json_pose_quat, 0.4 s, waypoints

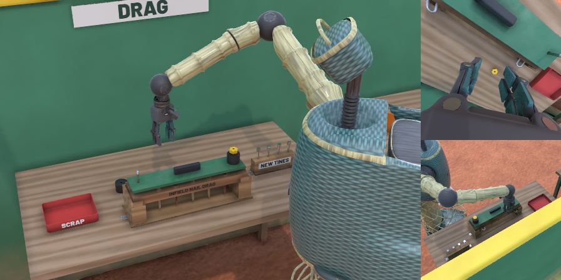R 761 -308 1021, 1 0 -100, 60 80 1, 48. Camera 27 1431 2116, 25 -82 -51, -96 -29 0
{"arm": {"position": [0.761, -0.308, 1.021], "rotation": [0.006, 0.316, 0.949, 0.001], "gripper": 0.048}}

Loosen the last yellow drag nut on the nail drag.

{"arm": {"position": [0.645, -0.340, 1.025], "rotation": [-0.002, 0.526, 0.851, -0.001]}}
